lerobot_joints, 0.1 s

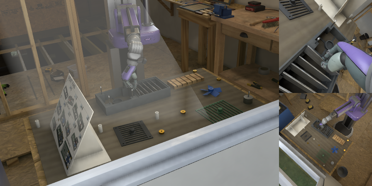R joints 9 83 64 -17 -76 70, 613 -123 83, -6 31 -95, 23 -92 -31, 0, tips 15 40 122, 23 54 121, 5 52 123, -8 28 64, -17 31 56. Torso joints 691. Base. Camera 2099 -446 870, -85 20 -48, 27 96 -7
{"j1.pos": 9.2, "j2.pos": 83.5, "j3.pos": 63.5, "j4.pos": -17.4, "j5.pos": -75.5, "j6.pos": 70.4, "grip.pos": 0, "thumb_x.pos": 15.1, "thumb_y.pos": 40.0, "thumb_z.pos": 121.8, "index_x.pos": 23.2, "index_y.pos": 54.4, "index_z.pos": 121.1, "middle_x.pos": 4.6, "middle_y.pos": 52.5, "middle_z.pos": 122.9, "ring_x.pos": -7.9, "ring_y.pos": 28.4, "ring_z.pos": 64.4, "little_x.pos": -17.1, "little_y.pos": 31.2, "little_z.pos": 56.4, "t1.pos": 690.5, "forward.pos": 0.0, "left.pos": 0.0, "turn_left.pos": 0.0}

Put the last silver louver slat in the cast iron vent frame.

{"j1.pos": 8.9, "j2.pos": 83.6, "j3.pos": 63.1, "j4.pos": -18.2, "j5.pos": -75.7, "j6.pos": 70.7, "grip.pos": 0, "thumb_x.pos": 14.4, "thumb_y.pos": 61.0, "thumb_z.pos": 111.8, "index_x.pos": 21.1, "index_y.pos": 43.8, "index_z.pos": 117.2, "middle_x.pos": 5.2, "middle_y.pos": 41.9, "middle_z.pos": 117.6, "ring_x.pos": -8.1, "ring_y.pos": 28.5, "ring_z.pos": 63.8, "little_x.pos": -16.5, "little_y.pos": 30.8, "little_z.pos": 57.6, "t1.pos": 690.6, "forward.pos": 0.0, "left.pos": 0.0, "turn_left.pos": 0.0}
